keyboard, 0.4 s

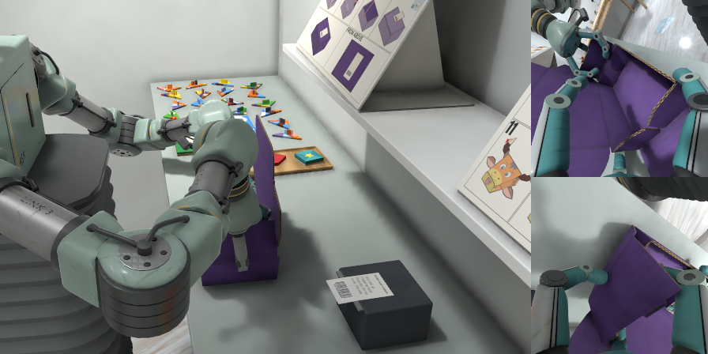R -44 555 834, 5 95 30, -20 -28 94, 42, tips 0 -27 131, 26 15 132, -26 15 132. L -77 545 1014, 14 34 -93, -88 47 4, 141, tips 0 86 143, 51 -30 152, -79 -45 140. Base. Camera 1386, 0 44 90, 100 -1 0

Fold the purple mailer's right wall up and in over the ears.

R> d10 r27 s51 i8 q6 l1 z3 thumb 0 -1 0 L> s1 x15
